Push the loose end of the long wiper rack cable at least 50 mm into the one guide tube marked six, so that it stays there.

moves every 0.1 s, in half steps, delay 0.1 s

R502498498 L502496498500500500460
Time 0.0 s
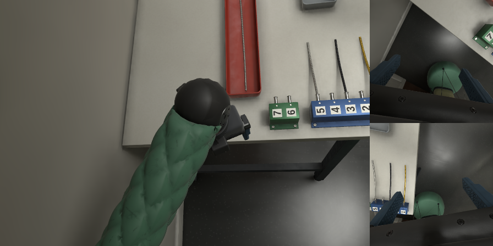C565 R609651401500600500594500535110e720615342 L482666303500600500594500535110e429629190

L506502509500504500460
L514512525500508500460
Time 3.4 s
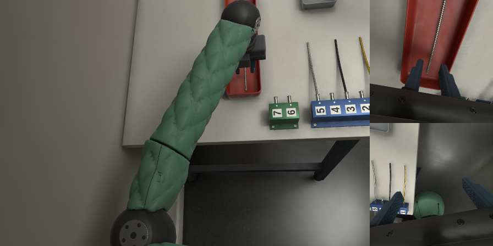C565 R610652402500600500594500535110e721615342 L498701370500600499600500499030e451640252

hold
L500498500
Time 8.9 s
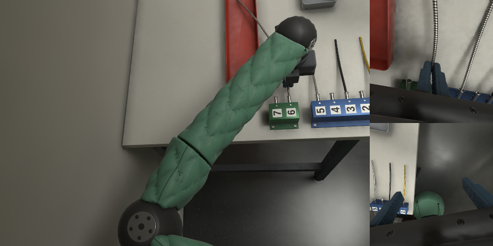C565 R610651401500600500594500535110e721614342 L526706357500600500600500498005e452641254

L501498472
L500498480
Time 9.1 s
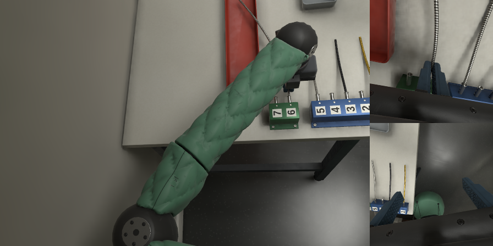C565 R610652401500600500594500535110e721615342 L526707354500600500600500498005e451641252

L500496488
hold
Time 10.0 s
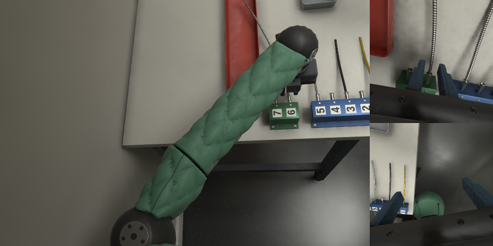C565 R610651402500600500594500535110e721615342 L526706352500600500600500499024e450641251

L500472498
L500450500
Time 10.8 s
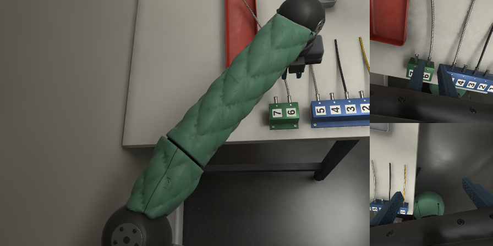C565 R610651402500600500594500535110e720615342 L526683354500600500600500499024e451631251

hold
hold
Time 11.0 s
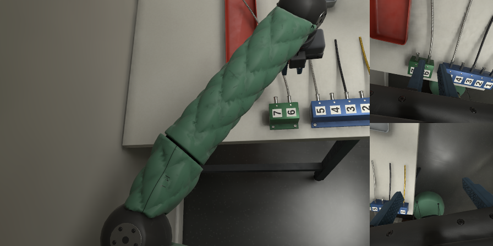C565 R610651402500600500594500535110e720615342 L526680354500600500600500499024e452629252

hold
L500496498
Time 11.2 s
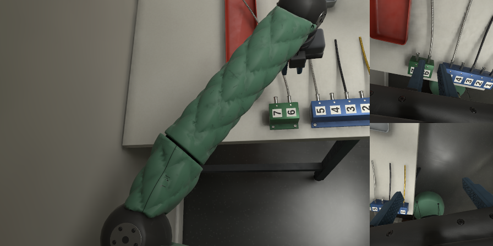C565 R610652402500600500594500535110e720615342 L526680354500600500600500499024e452629252

hold
hold
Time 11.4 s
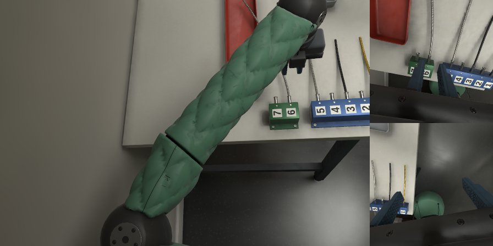C565 R610651402500600500594500535110e720615342 L526680354500600500600500499024e452629252

hold
hold
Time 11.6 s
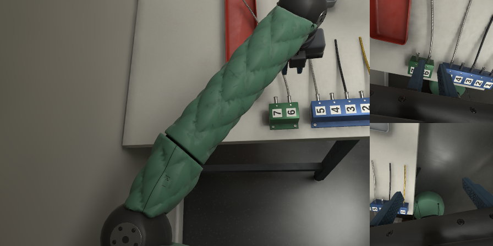C565 R610651402500600500594500535110e720615342 L526680354500600500600500499024e452629252

hold
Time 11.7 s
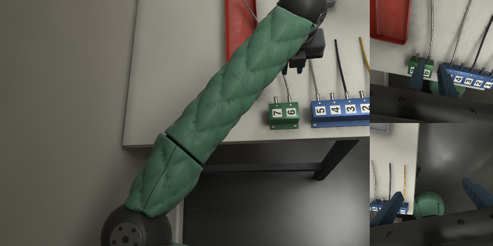C565 R610651402500600500594500535110e720615342 L526680354500600500600500499024e452629252

hold
hold
L500496498
done
